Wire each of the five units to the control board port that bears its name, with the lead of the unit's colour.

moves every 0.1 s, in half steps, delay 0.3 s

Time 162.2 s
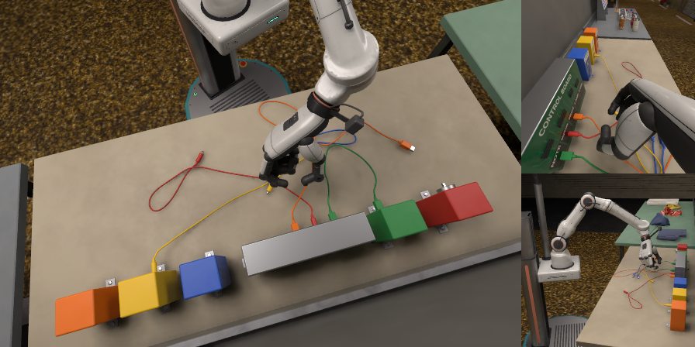C571 R519647298514585449402517501015t525541655i524593657m508561605r486557594l470556584e495541411

R514530595504532514500
R513532589506528513500
R509530579504522510500
R507526564504518507500
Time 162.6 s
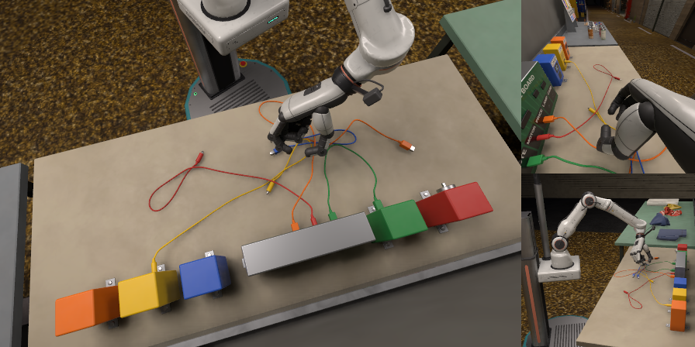C571 R522650315496586449403508522015t525541655i524593657m508561605r486557594l470556584e500542414

R504520549505512504500
R502516534504506502500
hold
hold
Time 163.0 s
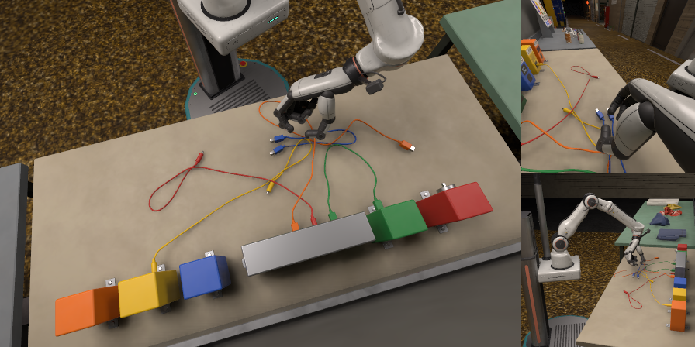C571 R523656331482586453407501537015t525541655i524593657m508561605r486557594l470556584e507545415

R498498501
hold
hold
hold
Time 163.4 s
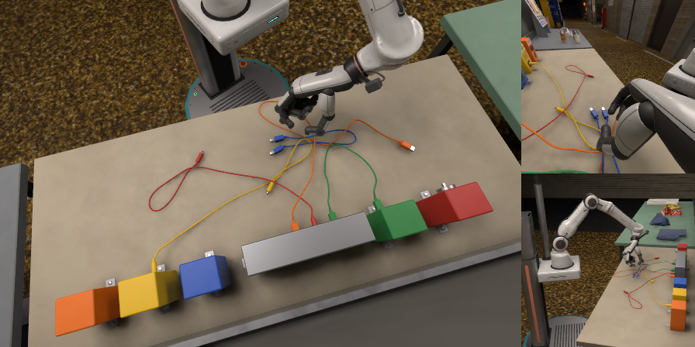C571 R523658334481587454408500538015t525541655i524593657m508561605r486557594l470556584e508545415

R497500499
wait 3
R486500478500502500500
R472502451500504500500
R459506426500504500500
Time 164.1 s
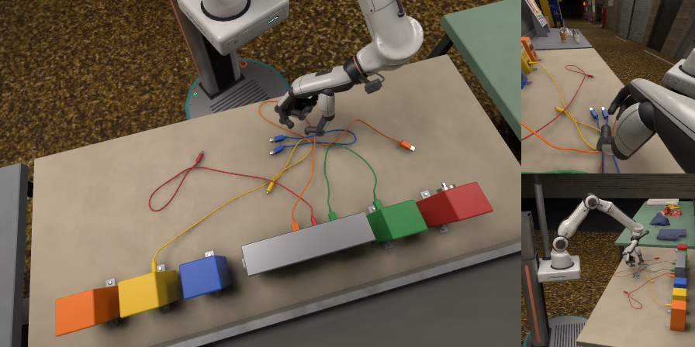C571 R523658334481587454408500538015t525541655i524593657m508561605r486557594l470556584e508546415

R454508414499504498500
R454506418499504498500
R461504430498504501500
R472502447
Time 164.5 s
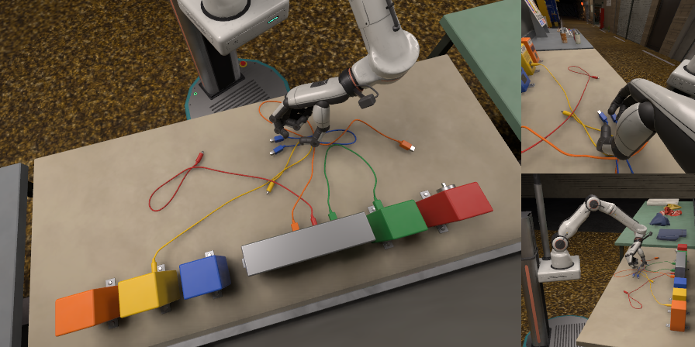C571 R517659322479587455409500541015t525541655i524593657m508561605r486557594l470556584e506551406

R480502463497502499500
R489500483
R495498496
hold
